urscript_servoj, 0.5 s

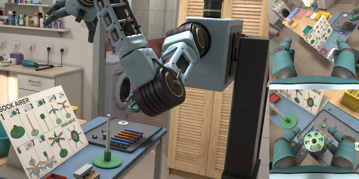R joints 9 76 -45 130 40 -32 112, 416 -184 191, 53 45 -72, 65 -76 0, 70, tips 19 -43 131, 19 43 131, -19 35 131, -19 -35 131. L joints -21 64 74 123 111 -92 54, 367 378 563, 68 -47 -57, -71 -62 -33, 112, tips 19 66 131, 19 -66 131, -19 -66 131, -19 66 131. Torso joints 863. Base. Camera -215 1207 614, 40 -89 -22, -91 -42 5
servoj([0.1552, 1.3195, -0.7784, 2.2733, 0.6968, -0.5582, 1.9472]) # right
rq_move(96) # right
set_thumb([0.019, -0.043, 0.131]) # right
set_index([0.019, 0.043, 0.131]) # right
set_middle([-0.019, 0.035, 0.131]) # right
set_ring([-0.019, -0.035, 0.131]) # right
servoj([-0.3613, 1.1095, 1.2970, 2.1510, 1.9449, -1.5978, 0.9478]) # left
rq_move(0) # left
set_thumb([0.019, 0.066, 0.131]) # left
set_index([0.019, -0.066, 0.131]) # left
set_middle([-0.019, -0.066, 0.131]) # left
set_ring([-0.019, 0.066, 0.131]) # left
set_torso([0.863])
set_base([0.000, 0.000, 0.0000])

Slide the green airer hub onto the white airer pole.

servoj([0.2788, 0.6241, -0.9839, 2.4567, 0.0722, -1.4270, 2.3388]) # right
set_middle([-0.019, 0.022, 0.129]) # right
set_ring([-0.019, -0.022, 0.129]) # right
servoj([-0.3602, 1.1129, 1.2978, 2.1473, 1.9469, -1.5988, 0.9481]) # left
set_torso([0.861])
set_base([0.000, 0.000, 0.0001])
